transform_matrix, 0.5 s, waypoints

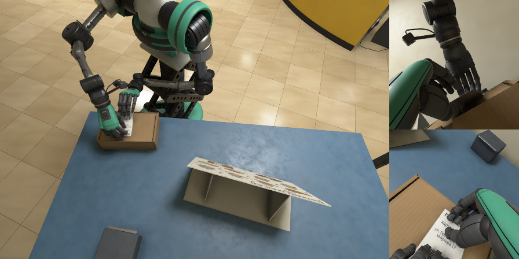R 461 191 876, -26 5 -97, 61 78 -13, 12, tips 15 33 124, 21 60 126, 4 61 125, -13 60 121, -28 63 110. L 414 137 887, 74 55 -38, -30 -23 -93, 21, tips 15 -27 125, 21 -63 126, 4 -63 125, -13 -64 122, -28 -66 109. Base. Camera 640 689 1631, -42 -31 -85, -64 76 4
right matrix: -0.748 0.612 -0.256 0.461 0.623 0.781 0.045 0.191 0.227 -0.126 -0.966 0.876; gripper: 0.012; thumb: 0.015 0.033 0.124; index: 0.021 0.060 0.126; middle: 0.004 0.061 0.125; ring: -0.013 0.060 0.121; little: -0.028 0.063 0.110
left matrix: 0.599 -0.304 0.741 0.414 -0.801 -0.226 0.555 0.137 -0.002 -0.925 -0.379 0.887; gripper: 0.021; thumb: 0.015 -0.027 0.125; index: 0.021 -0.063 0.126; middle: 0.004 -0.063 0.125; ring: -0.013 -0.064 0.122; little: -0.028 -0.066 0.109
base: 0.000 0.000 0.000

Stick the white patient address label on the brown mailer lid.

right matrix: -0.744 0.610 -0.272 0.462 0.624 0.780 0.040 0.190 0.237 -0.140 -0.962 0.866; gripper: 0.016; thumb: 0.015 0.034 0.125; middle: 0.003 0.069 0.128; ring: -0.014 0.070 0.124
left matrix: 0.599 -0.306 0.740 0.416 -0.801 -0.227 0.554 0.139 -0.002 -0.925 -0.381 0.886; gripper: 0.019; thumb: 0.015 -0.029 0.124; index: 0.020 -0.063 0.126; ring: -0.012 -0.064 0.122
